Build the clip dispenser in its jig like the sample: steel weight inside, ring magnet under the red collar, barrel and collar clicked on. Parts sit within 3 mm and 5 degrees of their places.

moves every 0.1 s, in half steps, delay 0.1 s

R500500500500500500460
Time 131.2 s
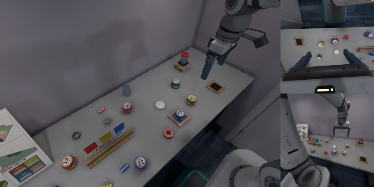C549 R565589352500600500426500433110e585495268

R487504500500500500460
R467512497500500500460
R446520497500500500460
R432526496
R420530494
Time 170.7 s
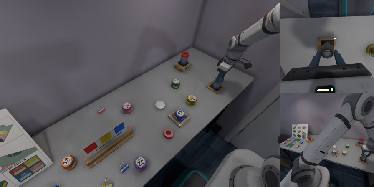C549 R613649402500600500426500433047e601528334

hold
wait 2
R498478499500500500527
R493456496
R477450480
R460460461
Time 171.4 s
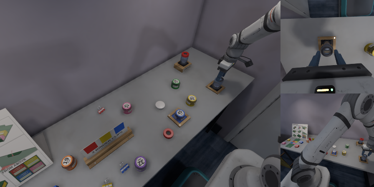C549 R613645402500600500426500433048e600526332

R442476447
R430490437
R422500430
R419504427
R419506427
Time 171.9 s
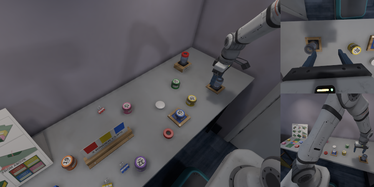C549 R597639387500600500426500433073e592515321

R419508427
R419508427
R420506425
R420506425
R419506427
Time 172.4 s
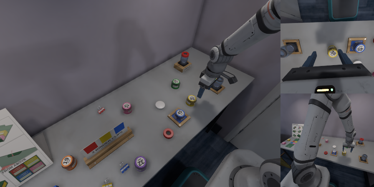C549 R576641367500600501426501433073e582509311

R419506427
R419506427
R419506427
R419506427
R419508427
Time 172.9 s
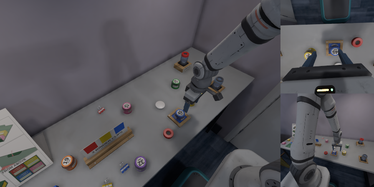C549 R555643347500600501426501433073e572505301

R419508427
R422516432
R430524439
R446536453
R463544466
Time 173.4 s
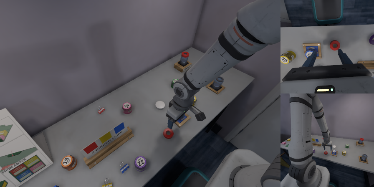C549 R534646328501600501426501433073e560505295

R480542483
R493534496
R500518500
hold
R500500500
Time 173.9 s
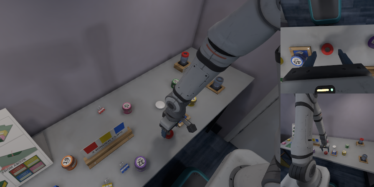C549 R530656324500600500426500433073e552510300

hold
hold
hold
hold
R499518502
R497538501
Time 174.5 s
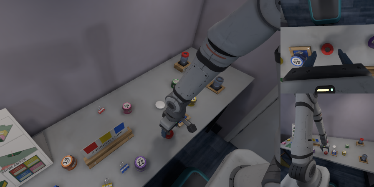C549 R530656324500600500426500433073e552510300

R497542501
R497532501
R500522500
R500514500
R500506500
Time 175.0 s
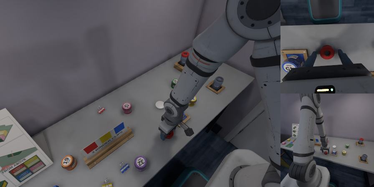C549 R529665324500600500426500433073e545516307

hold
R502500501500500500463
hold
R500500500
hold
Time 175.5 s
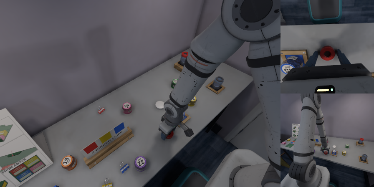C549 R529665324500600500426500433056e545517307

hold
hold
hold
hold
R500478500
R501456503
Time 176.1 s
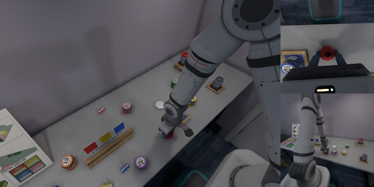C549 R529665324500600500426500433048e545517307

R508436507
R516430514
R531426527
R544428538
R559438551
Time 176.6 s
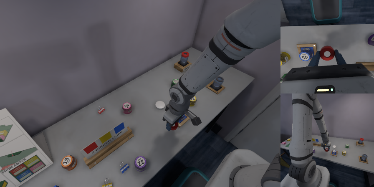C549 R534647329500600500426500433048e558506297

R566448560
R573460566
R576470570
R578480570
R579486573
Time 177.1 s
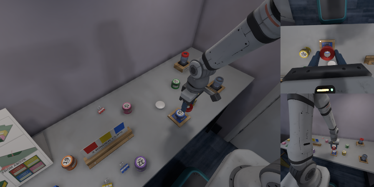C549 R554635347499600500426499433048e574502295

R579490573
R580494571
R580498571
R581500573
R581502573
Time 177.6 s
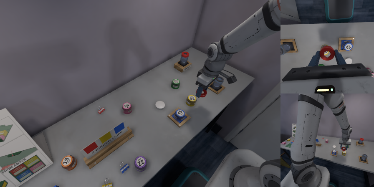C549 R573634364499600500426499433048e580504303

R580502571
R578500570
R579500573
R579500573
R578500570
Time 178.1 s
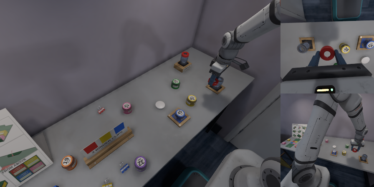C549 R594634384500600500426500433048e589511315

R575500567
R570504561
R559514551
R544524540
R524528523
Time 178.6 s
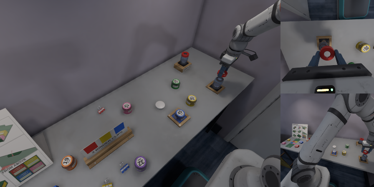C549 R612637401500600500426500433048e600522328

R508528509
R500516500
hold
hold
hold
R500500500
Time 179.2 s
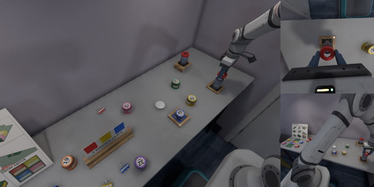C549 R613640402500600500426500433048e600524330

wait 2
R500514500
R498528499
R497530501
R499522502
R500516500
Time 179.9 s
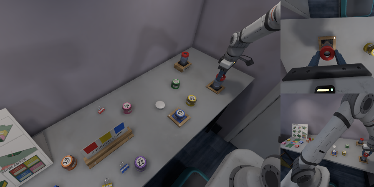C549 R613646402500600500426500433048e601527333

R500512500
R500514500
R500520500
R501522498
R501522498
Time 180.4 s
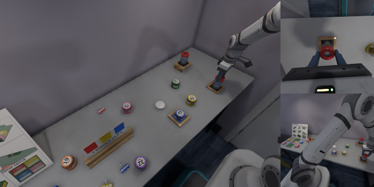C549 R613647402500600500426500433049e601528333

R501528498
R501534498
R501538498
R501542498
R501538498
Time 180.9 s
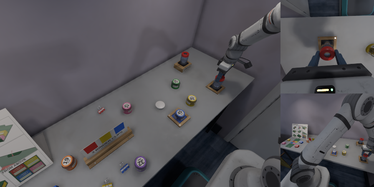C549 R613649402500600501426500433049e601528334

hold
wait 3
R501520498
R501510496
R501502496
R501494498
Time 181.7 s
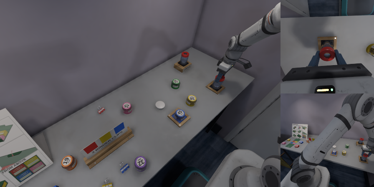C549 R613649402500600501426500433048e601528334

R501492498
hold
hold
hold
hold
R500498500508500507500
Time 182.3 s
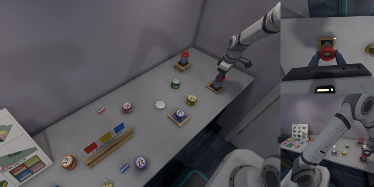C549 R613648402500600500426500433048e601528333

R499496502516500516500
R499494502521500520500
R499494502521500518500
hold
R500498500505500504500
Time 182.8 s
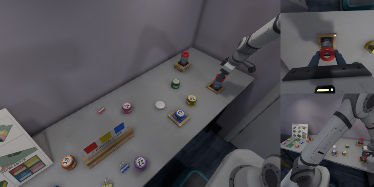C549 R613647402487598515426500433048e605524329

hold
R502500501500500500500
hold
hold
hold
R500502500
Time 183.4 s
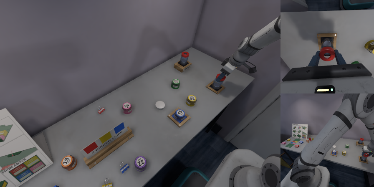C549 R613647402487598515426500433048e605524329

R501506498
R501508498
R500508500
R500506500
R500506500
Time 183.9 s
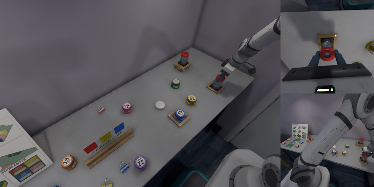C549 R613649402487598515426500433048e605525330

hold
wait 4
R500504500500500500510
hold
hold
R500502500
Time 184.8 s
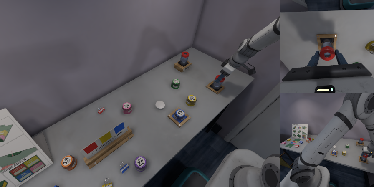C549 R613649402486598515426500433057e605525330

hold
hold
R500498500495500496500
R501494498487500489500
R501492498480500483500
R501494498479500480500
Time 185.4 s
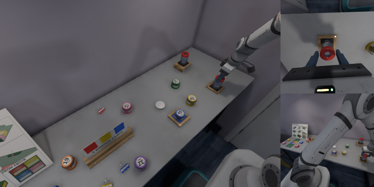C549 R613648402491599509426500433058e604526331

R503496499484500484500
hold
hold
hold
hold
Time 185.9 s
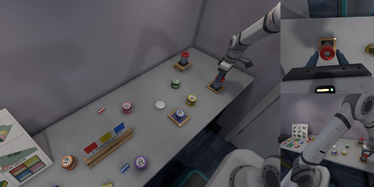C549 R613648402500600500426500433058e601528333

hold
hold
hold
R500500500500500500478
hold
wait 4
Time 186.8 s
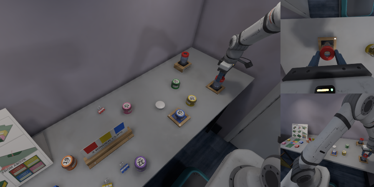C549 R613648402500600500426500433048e601528333

R500504500500500500490
R500508500
R500514500
R500520500
R500526500
R500532500
R500534500
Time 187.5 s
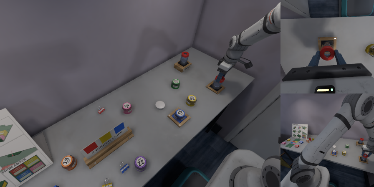C549 R613648402500600500426500433048e601528334

R500534500
hold
hold
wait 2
R500518500
R500508500
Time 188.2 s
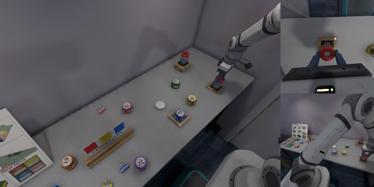C549 R613649402500600501426500433048e601529334

R500500500
R501494498
R501492498
hold
hold
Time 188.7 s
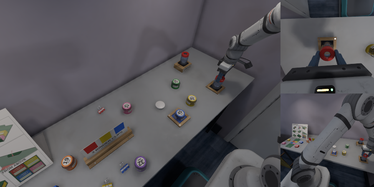C549 R613648402500600500426500433048e601528333

R500498500
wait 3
R500502500
R500506500
hold
R500500500500500500510
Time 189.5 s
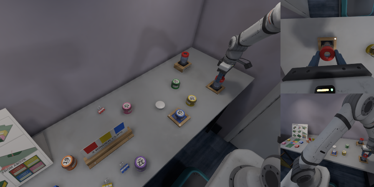C549 R613649402500600500426500433048e601528334

R500500500500500500507
hold
hold
R500498500500500500519
R500482500
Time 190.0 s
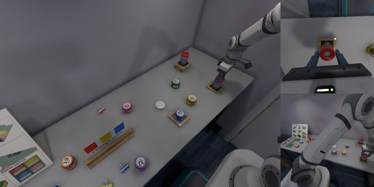C549 R613649402500600500426500433055e601528334

R501464498
R501446498
R499436496
R497428489
R495424477
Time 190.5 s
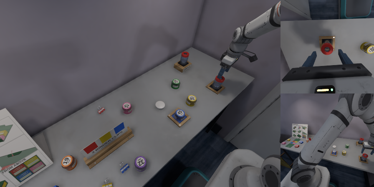C549 R613637401500600500426500433074e600523329

R492426466
R491434457
R492448455
R491462457
R494474466
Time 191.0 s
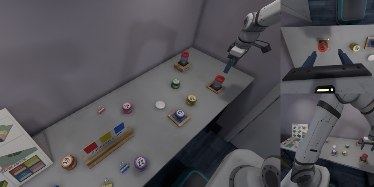C549 R611620391500600501426500433074e597512315

R496482475
R497490489
hold
R500500500
hold
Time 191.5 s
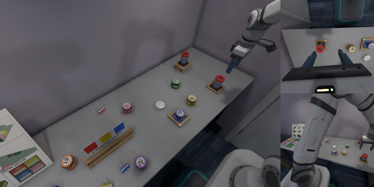C549 R611616387500600500426500433074e596508310

hold
hold
hold
hold
hold
